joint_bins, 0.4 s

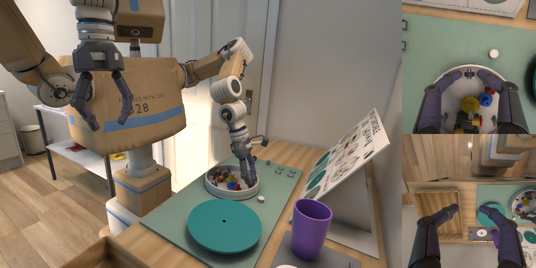R joints -16 146 52 118 -73 54 72, 297 -281 295, 0 0 -100, 0 100 0, 40, tips 0 -29 146, 0 28 146. L joints 113 -5 -127 90 -57 3 -73, 462 92 42, 32 7 -94, 22 -98 0, 28, tips 0 24 146, 0 -21 147. Torso joints 454. Base. Camera 705 -500 410, -58 75 -32, 79 61 1

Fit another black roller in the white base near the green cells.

128 128 128 128 128 128 128 81 128 128 128 128 128 128 141 139 138 139 110 142 154 84 128 128 128 128 127 128 128 128 128 128
